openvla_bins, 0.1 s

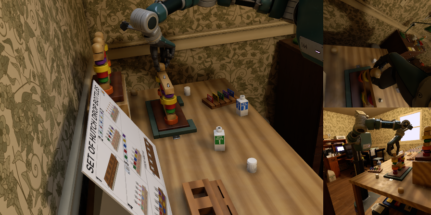R -2 -157 1171, 7 89 45, 52 -42 75, 25, tips 15 27 124, 24 67 125, 6 66 124, -10 43 56, -22 42 51. Base. Camera 572, -10 -89 -45

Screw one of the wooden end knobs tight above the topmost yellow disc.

128 128 128 128 122 124 65 128 125 128 128 130 128 128 130 128 128 128 128 128 128 128 128 128 128
